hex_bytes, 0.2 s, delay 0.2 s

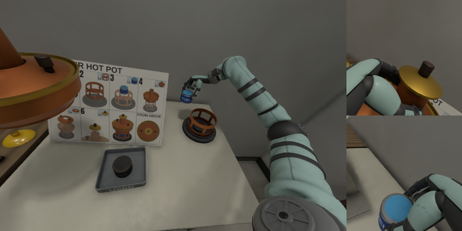R 112 263 475, -39 88 -27, -57 0 82, 35, tips 13 6 105, 13 71 106, 6 37 55. L -265 62 185, 59 34 73, 78 0 -63, 44, tips 12 -10 104, 17 -66 105, 3 -67 105. Base. Head -32 26. Camera 425, 11 65 75, 99 -16 0

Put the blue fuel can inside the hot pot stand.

71A64582D7ED7FF81AC038008008008008008008008008008028057FE800800800A46800800800800800800800800800800800800800800
